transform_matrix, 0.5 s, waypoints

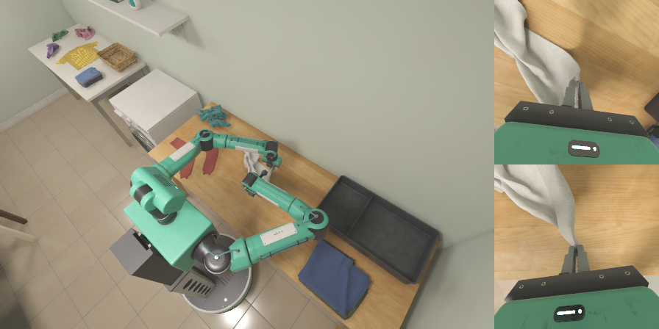R 474 -87 190, 17 0 -98, 13 -99 2, 6. L 682 -30 147, 3 -1 -100, 22 -98 2, 7. Base. Camera 71 -497 1415, 35 40 -84, 66 -75 -8
right matrix: 0.976 0.133 0.174 0.474 0.135 -0.991 0.003 -0.087 0.173 0.020 -0.985 0.190; gripper: 0.006
left matrix: 0.976 0.217 0.032 0.682 0.217 -0.976 -0.009 -0.030 0.029 0.015 -0.999 0.147; gripper: 0.007
base: 0.000 0.000 0.000

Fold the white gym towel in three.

right matrix: 0.946 0.271 0.176 0.482 0.275 -0.961 0.000 -0.112 0.170 0.048 -0.984 0.256; gripper: 0.007
left matrix: 0.867 0.490 0.093 0.675 0.493 -0.870 -0.010 0.007 0.075 0.055 -0.996 0.239; gripper: 0.005
